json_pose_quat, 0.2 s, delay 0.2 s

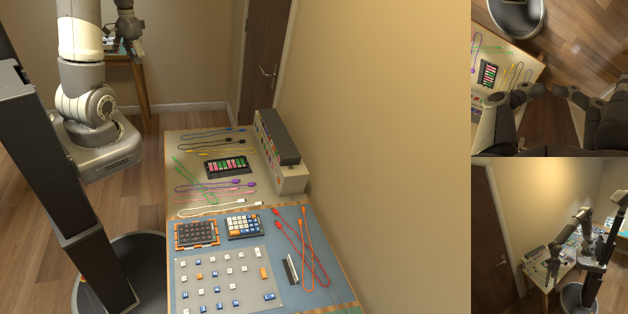R 361 371 1193, 0 0 -100, 0 100 0, 8, tips 0 -17 158, 30 125 157, 0 15 160, -30 125 157. Base. Camera -84 -738 1716, 51 52 -68, 75 -65 7
{"arm": {"position": [0.361, 0.371, 1.193], "rotation": [0.001, 0.000, -1.000, 0.000], "gripper": 0.008, "thumb": [0.000, -0.017, 0.158], "index": [0.030, 0.125, 0.157], "middle": [0.000, 0.015, 0.160], "ring": [-0.030, 0.125, 0.157]}, "base": [0.000, 0.000, 0.000]}

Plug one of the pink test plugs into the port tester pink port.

{"arm": {"rotation": [0.000, 0.000, -1.000, 0.000]}, "base": [0.000, 0.000, -0.197]}
